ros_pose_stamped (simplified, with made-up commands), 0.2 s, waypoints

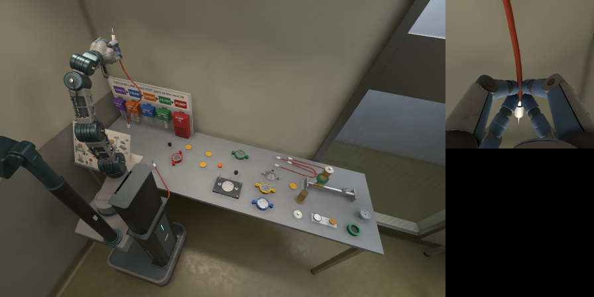R 169 -533 735, 17 -98 -11, 71 5 70, 10, tips 0 -13 157, 15 0 157, 0 15 156, -14 0 156. Base. Camera -623 354 1183, 13 -65 -75, -96 -27 6
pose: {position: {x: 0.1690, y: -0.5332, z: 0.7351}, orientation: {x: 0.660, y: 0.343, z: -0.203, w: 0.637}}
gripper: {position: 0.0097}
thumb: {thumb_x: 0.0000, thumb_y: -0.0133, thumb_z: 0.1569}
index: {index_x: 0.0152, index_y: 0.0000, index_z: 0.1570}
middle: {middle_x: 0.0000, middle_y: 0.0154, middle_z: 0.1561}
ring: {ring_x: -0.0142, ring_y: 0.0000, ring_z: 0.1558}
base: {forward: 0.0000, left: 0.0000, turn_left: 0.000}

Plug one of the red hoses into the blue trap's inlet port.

pose: {position: {x: 0.1688, y: -0.5332, z: 0.7352}, orientation: {x: 0.660, y: 0.343, z: -0.203, w: 0.637}}
gripper: {position: 0.0000}
thumb: {thumb_x: 0.0000, thumb_y: 0.0100, thumb_z: 0.1425}
index: {index_x: -0.0197, index_y: 0.0000, index_z: 0.1320}
middle: {middle_x: 0.0000, middle_y: -0.0166, middle_z: 0.1332}
ring: {ring_x: 0.0161, ring_y: 0.0000, ring_z: 0.1344}
